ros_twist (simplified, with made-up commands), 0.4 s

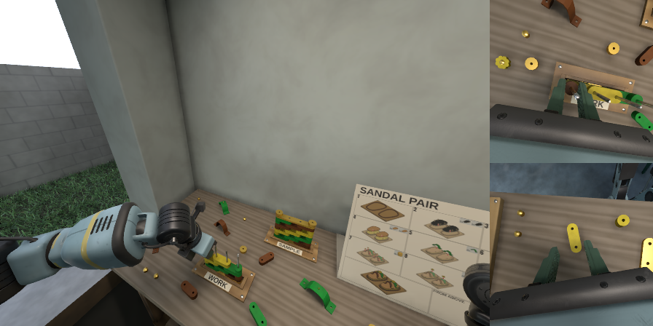R 312 -378 59, -49 -2 -87, -3 100 0, 42. L 517 193 74, 37 -12 -92, -29 -96 1, 20. Base. Camera 194 15 548, 89 15 -43, 16 -99 0

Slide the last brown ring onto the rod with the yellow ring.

right_twist: {linear: {x: 0.000, y: 0.000, z: 0.000}, angular: {x: 0.00, y: 0.00, z: 0.00}}
right_gripper: {position: 0.042}
left_twist: {linear: {x: 0.000, y: 0.000, z: 0.006}, angular: {x: 0.00, y: 0.00, z: 0.00}}
left_gripper: {position: 0.036}
cmd_vel: {linear: {x: 0.000, y: 0.000}, angular: {z: 0.000}}
